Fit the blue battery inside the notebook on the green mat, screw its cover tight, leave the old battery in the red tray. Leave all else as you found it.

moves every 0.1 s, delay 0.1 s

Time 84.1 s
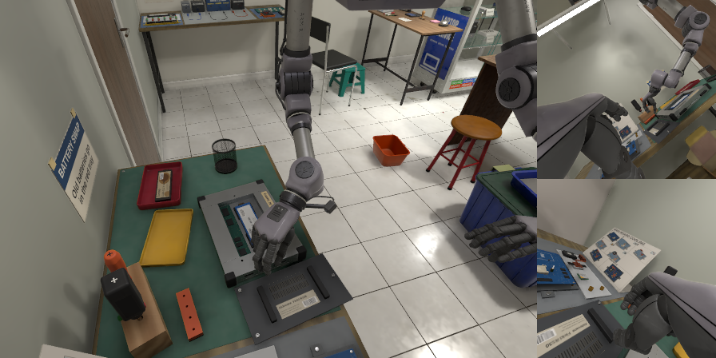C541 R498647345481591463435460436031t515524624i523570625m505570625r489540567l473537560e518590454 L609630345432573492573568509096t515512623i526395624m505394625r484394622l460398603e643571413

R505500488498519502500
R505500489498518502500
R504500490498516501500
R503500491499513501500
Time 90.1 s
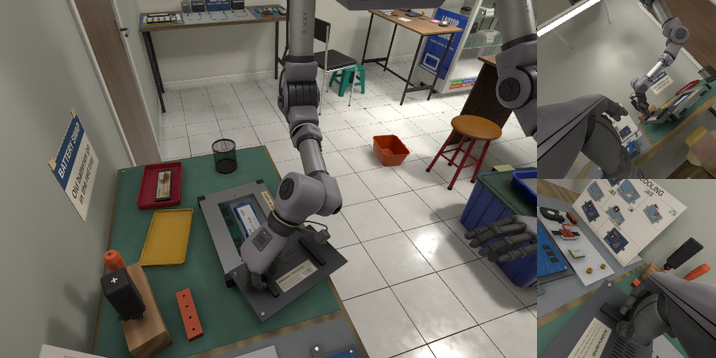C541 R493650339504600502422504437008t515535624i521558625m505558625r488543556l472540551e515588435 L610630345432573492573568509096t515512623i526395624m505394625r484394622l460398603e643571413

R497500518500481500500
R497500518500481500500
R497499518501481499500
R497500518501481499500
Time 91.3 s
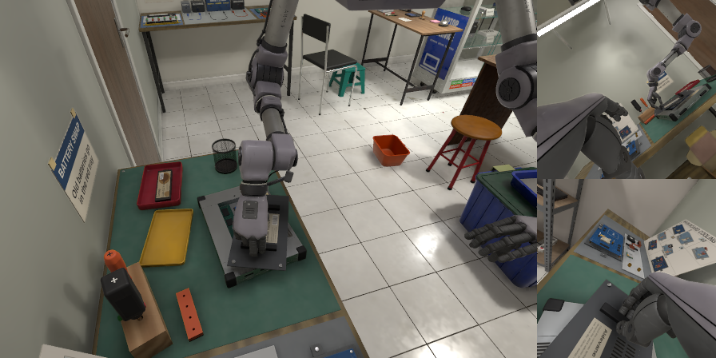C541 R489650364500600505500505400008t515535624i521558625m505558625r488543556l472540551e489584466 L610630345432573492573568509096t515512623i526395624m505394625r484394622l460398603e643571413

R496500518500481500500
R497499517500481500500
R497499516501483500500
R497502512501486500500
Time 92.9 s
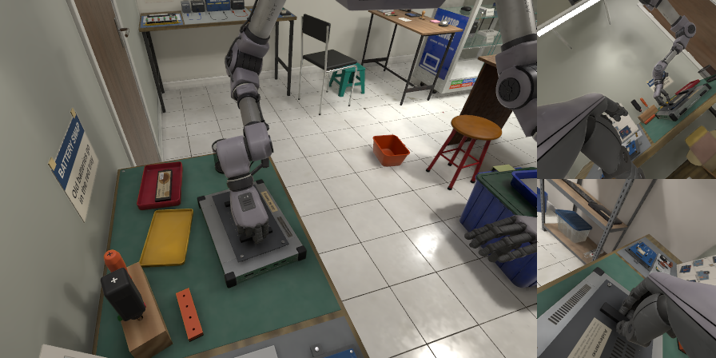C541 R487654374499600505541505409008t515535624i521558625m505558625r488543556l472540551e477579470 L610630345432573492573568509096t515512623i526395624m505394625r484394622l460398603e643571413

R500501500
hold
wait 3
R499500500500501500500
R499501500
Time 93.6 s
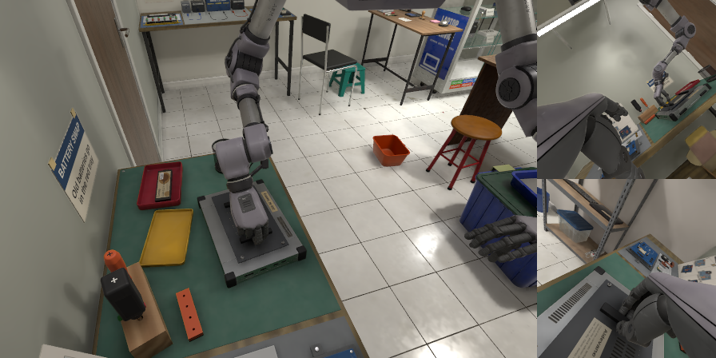C541 R487655374499600506541505409008t515535624i521558625m505558625r488543556l472540551e477579469 L609630345432573492573568509096t515512623i526395624m505394625r484394622l460398603e643571413

R499502500
hold
R500501500
R500501500
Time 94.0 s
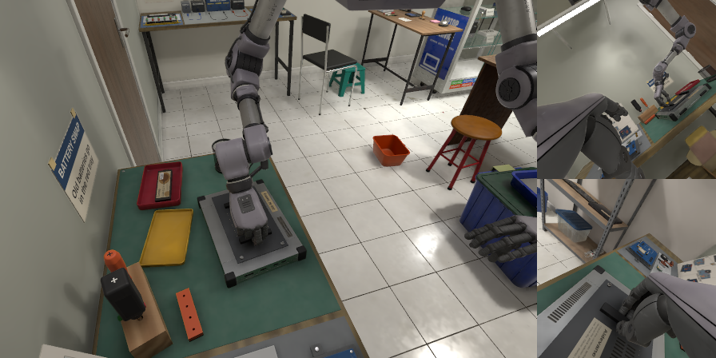C541 R487655374500600506541505409008t515535624i521558625m505558625r488543556l472540551e477579469 L610630345432573492573568509096t515512623i526395624m505394625r484394622l460398603e643571413

R500501500501500500500
hold
hold
R500500500
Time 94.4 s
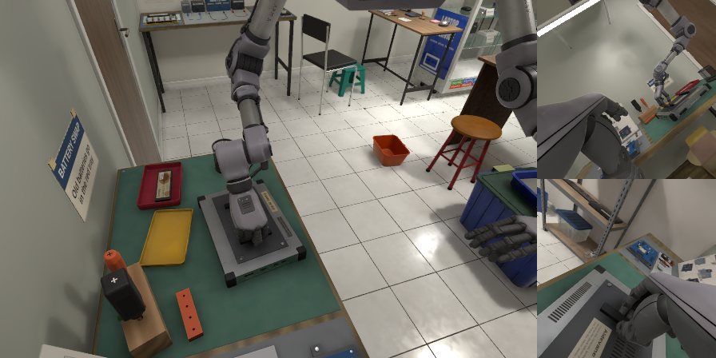C541 R487656374500600506541506409008t515535624i521558625m505558625r488543556l472540551e478579469 L609630345432573492573568509096t515512623i526395624m505394625r484394622l460398603e643571413

hold
R500501499
hold
R500501500
R500501500
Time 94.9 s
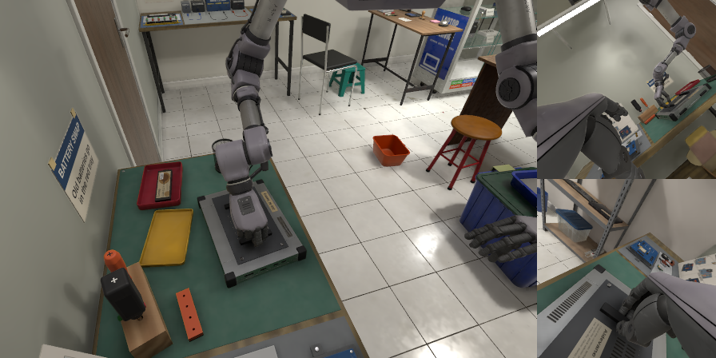C541 R487657374500600506541506409008t515535624i521558625m505558625r488543556l472540551e478579468 L609630345432573492573568509096t515512623i526395624m505394625r484394622l460398603e643571413

R500502500
R500502500
hold
R500501501
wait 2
Rt502516495i499493498m500493497
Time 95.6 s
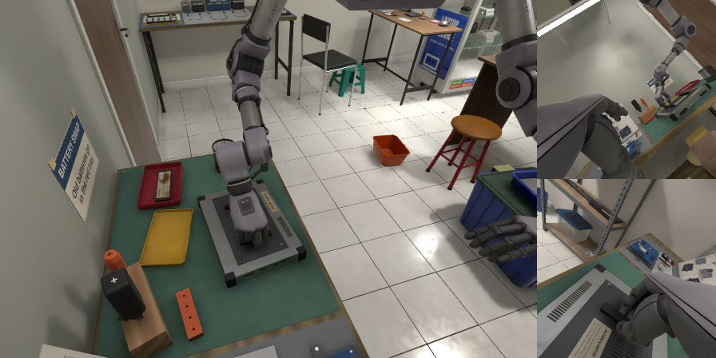C541 R487657374500600506541506409009t515535624i521558625m505558625r488543556l472540551e478580468 L609630345432573492573568509096t515512623i526395624m505394625r484394622l460398603e643571413

R500500500t500499500i500499500m500499500
Ri500501500m500501500
R500500500
Rt500500499i500501500m500501500
R500499500i500502500m500501500
R500498500t500496500i501505500m500505500
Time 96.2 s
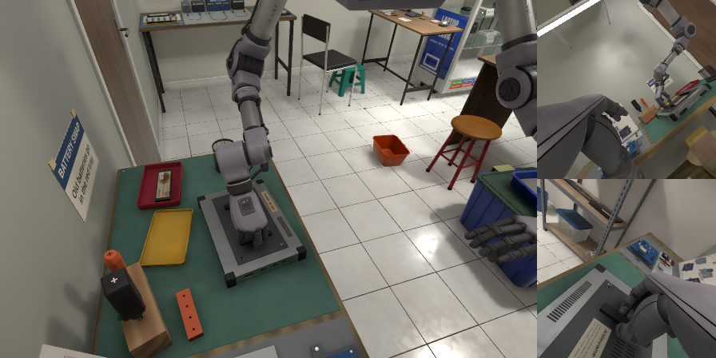C541 R487657374500600506541506409013t515532624i522560625m505560625r488543556l472540551e478580468 L609630345432573492573568509096t515512623i526395624m505394625r484394622l460398603e643571413

R500496500t500491500i501509500m500509500r500498504l500499504
R500490500t500490500i501511500m500511500r500497506l501497505
R499481500t500499500i500502500m500501500r500497507l501498506
R494469496499504500500t500499500i500501500m500501500r500499506l500499505
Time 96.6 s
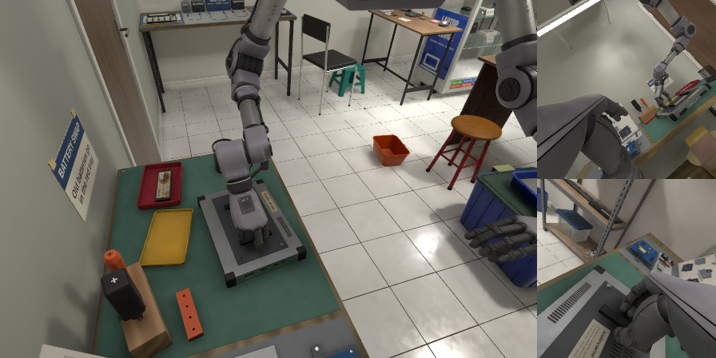C541 R487654374500600506541506409031t515524624i523570625m505570625r489540561l473538555e476578469 L610630345432573492573568509096t515512623i526395624m505394625r484394622l460398603e643571413

R489460490498508499500t500497500i500503500m500503500
R483460483497513499500t500492500i501508500m500508500
R478464478497518499500t500490500i501510500m500510500
R475468476497520500500t500489500i501511500m500511500
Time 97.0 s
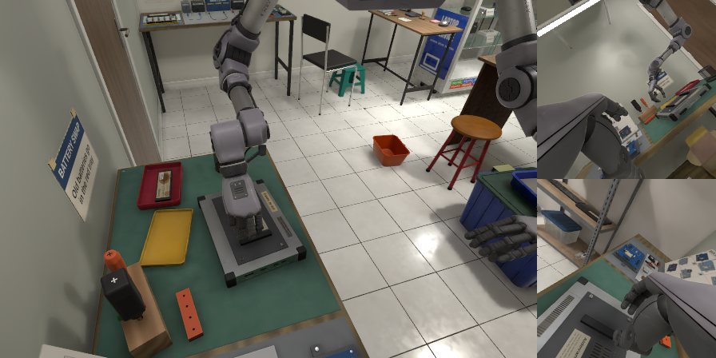C541 R482638369501600503527503404040t515520624i523575625m505574625r489540565l473538559e465572469 L609630345432573492573568509096t515512623i526395624m505394625r484394622l460398603e643571413

R476470476496519500500t500490500i501510500m500510500
R476469475496519500500i501506500
R476469475496519500500
R476470476496519501500
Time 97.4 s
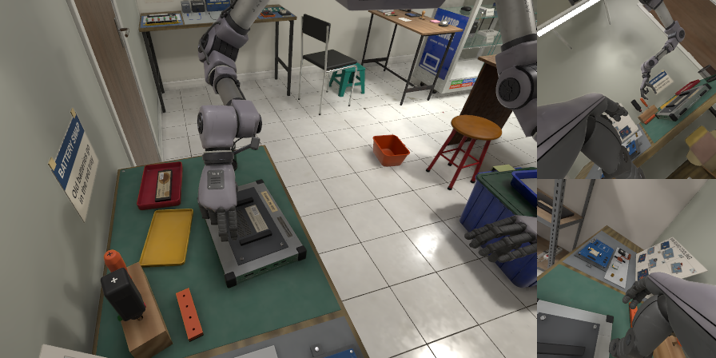C541 R471624358502600498499498400062t515509624i524585625m505585625r489540566l473538559e457567463 L609630345432573492573568509096t515512623i526395624m505394625r484394622l460398603e643571413

R475470476496520501500
R476471475496520501500
R476475475497519502500
R477480476497519502500
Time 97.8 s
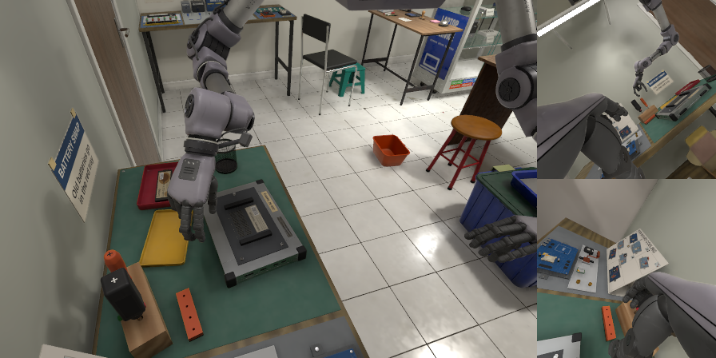C541 R460612347499600492470492405062t515508624i524586625m505585625r489540566l473538559e455565455 L609630345432573492573568509096t515512623i526395624m505394625r484394622l460398603e643571413

R476484476497520502500
R476488476497520502500
R477492476497519503500
R477495475497519504500
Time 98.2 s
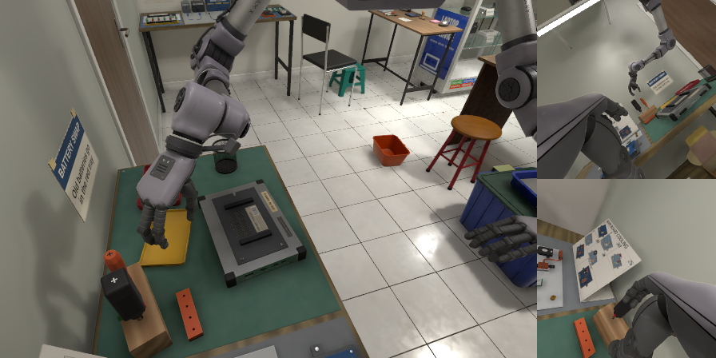C541 R450605337494599489444487418062t515508624i524586625m505585625r489540566l473538559e462571443 L609630345432573492573568509096t515512623i526395624m505394625r484394622l460398603e643571413

R477498475498519504500
R478498476498519503500
R480498478498517503500
R485499483499513503500
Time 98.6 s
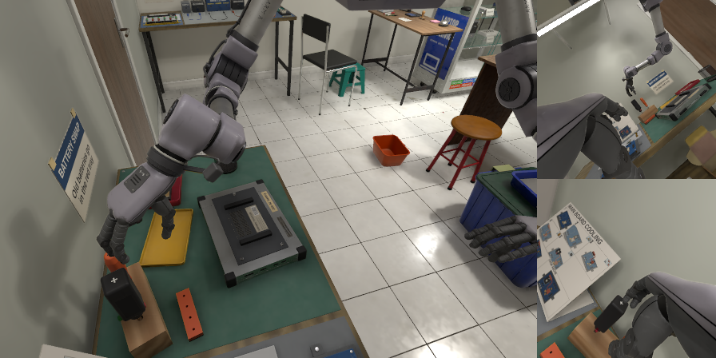C541 R439603326487598488424482437062t515508624i524586625m505585625r489540566l473538559e472574427 L610630345432573492573568509096t515512623i526395624m505394625r484394622l460398603e643571413

R491501489499509502500
R496501494
R499501498500501501500
hold
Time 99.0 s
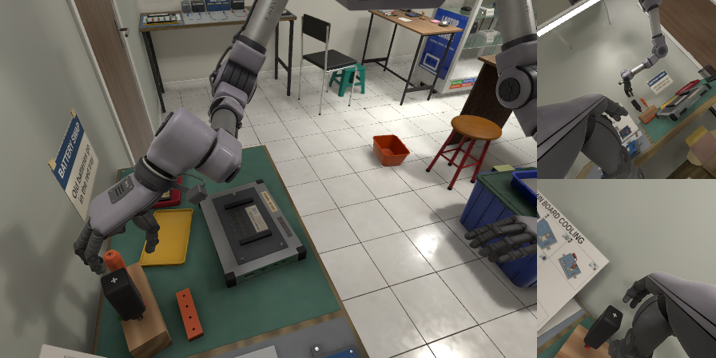C541 R436603322483598488418480446062t515508624i524586625m505585625r489540566l473538559e475574422 L609630345432573492573568509096t515512623i526395624m505394625r484394622l460398603e643571413

hold
hold
hold
R500498500 L500498500e500498500
R500491500e500491500 L500491500e500492500
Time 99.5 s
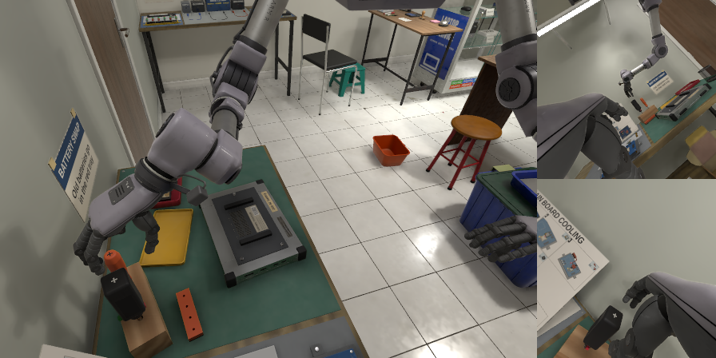C541 R436603322483598489418479446062t515508624i524586625m505585625r489540566l473538559e475574422 L609630345432573492573568509096t515512623i526395624m505394625r484394622l460398603e643571413

R500483500e500483500 L500483500e500484500
R499476500e499478500 L500477500e500481503
R500474500e498477499 L500474500e500482505
R500475500e499478499 L500475500e500482504
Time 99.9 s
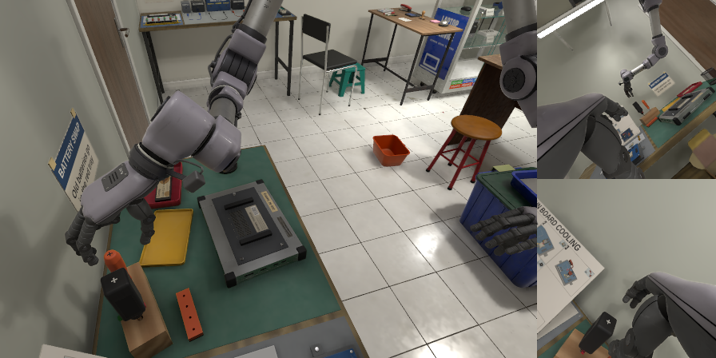C541 R436594322483598489418479446062t515508624i524586625m505585625r489540566l473538559e474566422 L609621345432573492573568509096t515512623i526395624m505394625r484394622l460398603e643564415

R500478500e500479500 L500478500e500480501
R500485500e502480500 L500484500e500475495
R500493500e502487500 Le500480493
hold
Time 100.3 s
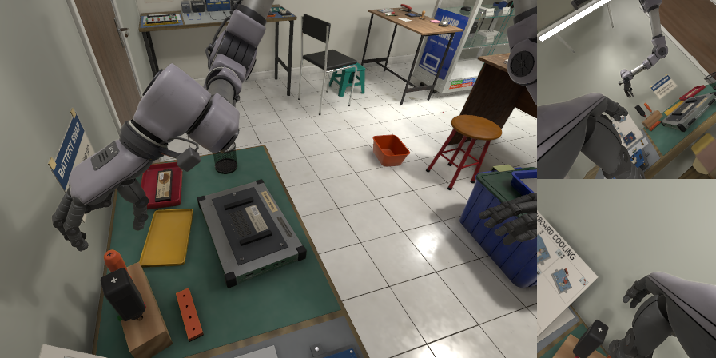C541 R436587322483598489418479446062t515508624i524586625m505585625r489540566l473538559e475558422 L609614344432573492573568509096t515512623i526395624m505394625r484394622l460398603e643554413

hold
hold
R500499500
R500501500
R500507500
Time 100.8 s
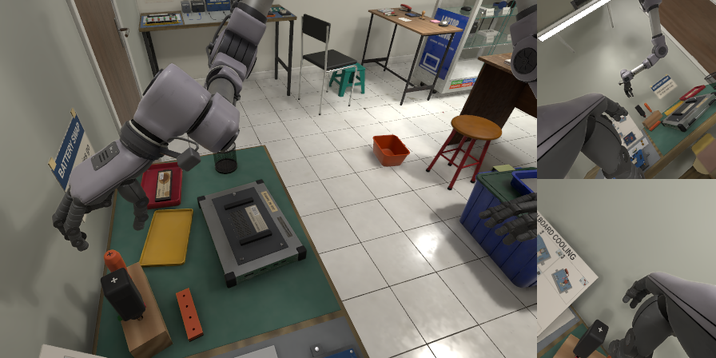C541 R436587322483598489418479446062t515508624i524586625m505585625r489540566l473538559e475558422 L609614344432573492573568509096t515512623i526395624m505394625r484394622l460398603e643555413

R500515500
R500524501
R500531501
R501528500
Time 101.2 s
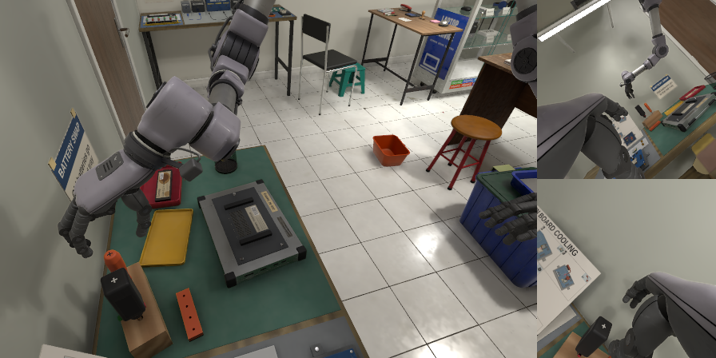C541 R435595322483598489418479446062t515508624i524586625m505585625r489540566l473538559e478560422 L609614344432573492573568509096t515512623i526395624m505394625r484394622l460398603e643555413

R501520500
R500510500
hold
hold
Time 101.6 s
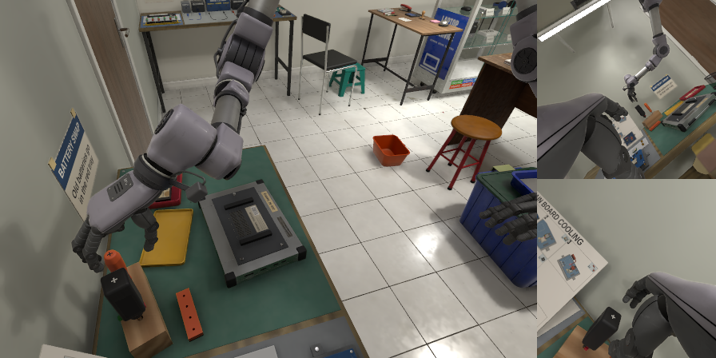C541 R436602322483598489418479446062t515508624i524586625m505585625r489540566l473538559e480560422 L609614345432573492573568509096t515512623i526395624m505394625r484394622l460398603e643555413

hold
hold
R497501498501500498500
R494504495503500496500
R489508490505500493500
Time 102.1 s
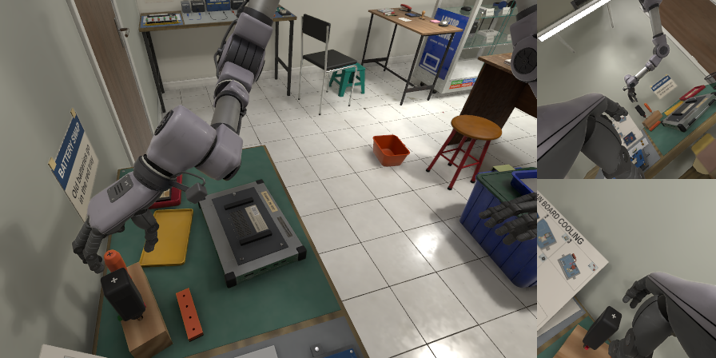C541 R435602322484598489418481446062t515508624i524586625m505585625r489540566l473538559e479560422 L610614345432573492573568509096t515512623i526395624m505394625r484394622l460398603e643555413

R487512488507500490500
R487516488506500490500
R490519491505500493500
R495523496503500496500
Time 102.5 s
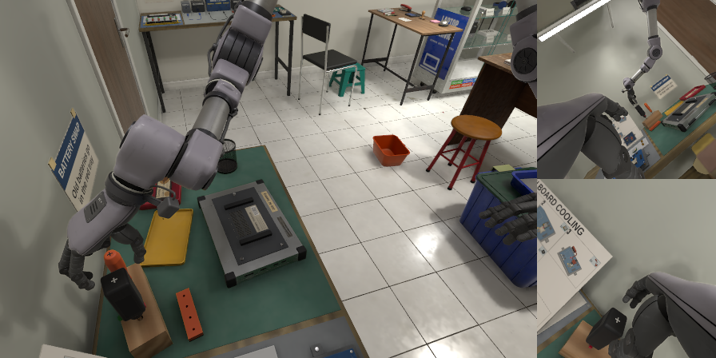C541 R430609318498600498417497445062t515508624i524586625m505585625r489540566l473538559e479553408 L609614344432573492573568508096t515512623i526395624m505394625r484394622l460398603e643555413

R499523499t500504500i500498500m500498500
R500521501t500505500i499495500m500495500
R501517500t500505500i500497500m500498500
R501510499t501516499i499493500m500494499r500500498l500500499
